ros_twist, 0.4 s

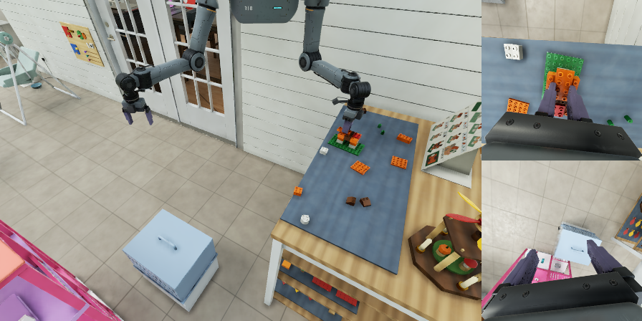R 415 -602 1007, 0 0 -100, 0 100 0, 94. L 384 427 962, 0 0 -100, -81 58 0, 24. Base. Camera 1385 -20 1698, -71 -6 -70, -6 100 -2

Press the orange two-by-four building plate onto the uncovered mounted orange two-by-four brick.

right_twist: {linear: {x: 0.000, y: 0.000, z: 0.000}, angular: {x: 0.00, y: 0.00, z: 0.00}}
right_gripper: {position: 0.094}
left_twist: {linear: {x: -0.006, y: -0.003, z: -0.022}, angular: {x: 0.00, y: 0.00, z: 0.00}}
left_gripper: {position: 0.001}
cmd_vel: {linear: {x: 0.000, y: 0.000}, angular: {z: 0.000}}
